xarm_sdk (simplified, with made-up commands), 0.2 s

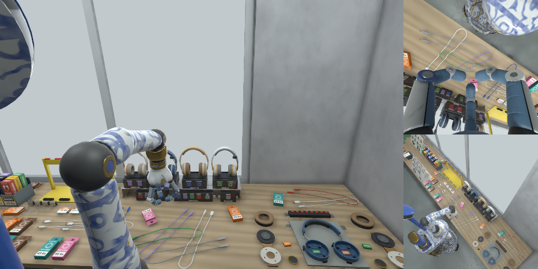R 356 -23 281, 0 0 -100, 0 100 0, 20, tips 0 -18 133, 16 9 132, -16 9 132. Base. Camera -312 -239 784, 94 8 -33, 7 -100 -4
arm.set_servo_cartesian([356.0, -22.8, 280.9, -180.0, 0.0, -180.0])
arm.set_gripper_position(119)
arm.move_thumb(0.0, -18.1, 132.5)
arm.move_index(15.6, 8.8, 132.3)
arm.move_middle(-15.6, 8.8, 132.3)
base.move(0.0, 0.0, 0.0)

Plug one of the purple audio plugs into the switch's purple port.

arm.set_servo_cartesian([356.0, -22.7, 259.7, -180.0, 0.0, -180.0])
arm.set_gripper_position(121)
arm.move_thumb(0.0, -18.4, 132.3)
arm.move_index(15.9, 8.8, 132.4)
arm.move_middle(-15.9, 8.8, 132.4)
base.move(-0.1, -0.2, 0.0)
